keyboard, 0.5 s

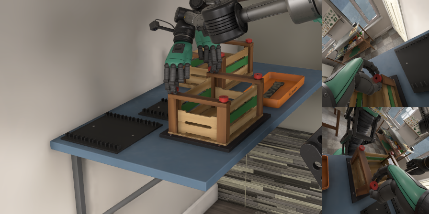R 160 511 1752, 1 100 -1, 23 -1 -97, 26, tips 15 26 124, 24 67 125, 7 67 125, -10 40 66, -21 39 60. L 25 510 1542, 1 100 0, 32 -1 95, 25, tips 15 -26 125, 24 -66 126, 7 -66 126, -10 -40 66, -22 -39 60. Base. Camera 667, -1 35 94, 100 3 0

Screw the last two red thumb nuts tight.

R> f1 e31 x21 thumb 2 17 -7 index -1 -5 -2 middle -1 -6 -4 ring 0 0 -3 little 0 0 -3 L> a1 f1 e31 x21 thumb 2 -19 -8 index -2 11 -4 middle -1 8 -5 ring 0 0 -3 little 1 0 -3
